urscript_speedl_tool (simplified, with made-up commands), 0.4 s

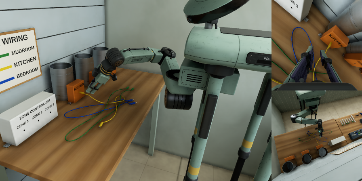R -219 461 973, -55 80 25, -20 -42 89, 20. Base. Camera 1432, 2 43 90, 100 -5 0

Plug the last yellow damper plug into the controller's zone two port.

speedl(in_tool([0.012, -0.161, -0.086, 0.62, -0.16, -1.41]), a=5)
rq_move(212)
set_base([0.000, 0.000, 0.000])
